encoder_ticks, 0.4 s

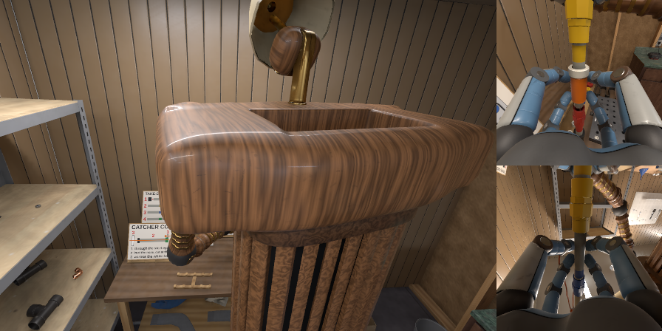R joints 72 30 -63 83 118 -101 -130, 592 -257 496, -3 100 0, -73 -2 69, 27, tips 0 -23 178, 24 2 178, 2 23 178, -22 -2 178. L joints 22 23 -73 63 131 -47 20, 591 -250 298, 8 -100 0, -71 -6 71, 45, tips 0 32 178, 33 -1 178, 1 -33 178, -31 0 179. Torso joints 743. Base. Camera -453 298 1127, 86 -33 -39, -33 -94 5
2865,2387,1327,2988,3385,904,563,27,0,-23,178,24,2,178,2,23,178,-22,-2,178,2297,2315,1220,2766,3542,1517,2271,45,0,32,178,33,-1,178,1,-33,178,-31,0,179,743,0,0,2048

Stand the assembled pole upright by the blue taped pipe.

2866,2386,1328,2993,3386,904,568,12,0,-16,175,13,-1,172,0,12,172,-11,1,173,2301,2314,1218,2773,3539,1518,2276,31,0,27,176,25,4,175,-2,-25,175,-22,-2,175,743,0,0,2048
